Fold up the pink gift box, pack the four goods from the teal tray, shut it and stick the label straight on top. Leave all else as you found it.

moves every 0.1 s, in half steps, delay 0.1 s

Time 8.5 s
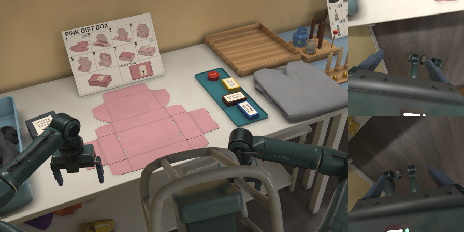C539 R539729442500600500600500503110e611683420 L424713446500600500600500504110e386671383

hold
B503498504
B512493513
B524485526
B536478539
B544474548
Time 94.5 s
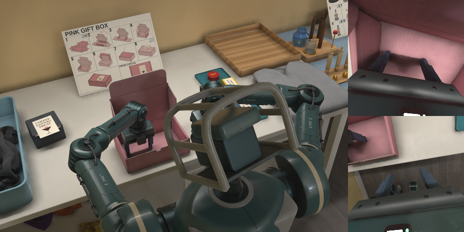C539 R519724507489597524591500543070e599684498 L458755521495599512592500540080e432686447

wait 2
L492534507
hold
L492532507
L492522507
L492508507
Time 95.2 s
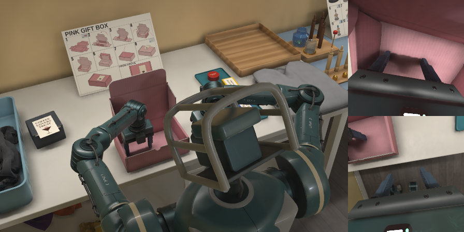C539 R519724507489597524591500543070e599684498 L458755522495599512592500540080e433687447

L494482505
L495452504
L499416502e499452494
L503402500e503442492
L512398497
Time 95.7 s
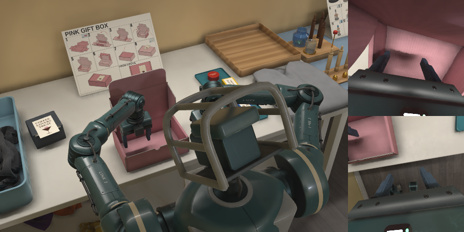C539 R519725507489597523591500542070e599684498 L458737522494599513591500540080e433679446

L525404494
L543408490
L558414487
L565416484
L563416483e539452502
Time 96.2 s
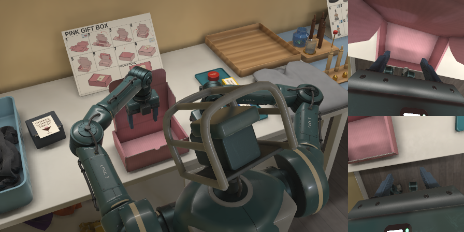C539 R519725507489597523591500542070e599684498 L469716519494599513592500540080e438667445

L563416483e543450500
L562420485
L555432487
L540450491
L519472495
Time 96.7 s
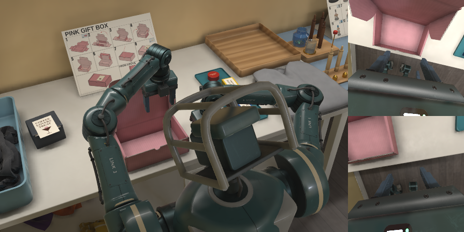C539 R519725507489597523591500542070e599684498 L484696515494599513591500540080e448657445

L507490498
hold
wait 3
L501500498
hold
hold
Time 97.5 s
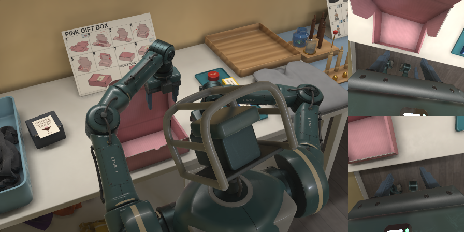C539 R519725507489597523591500543070e599684498 L485695515494599513592500540080e449656445

hold
hold
B501497500
B504492500
B506487500
B508483499
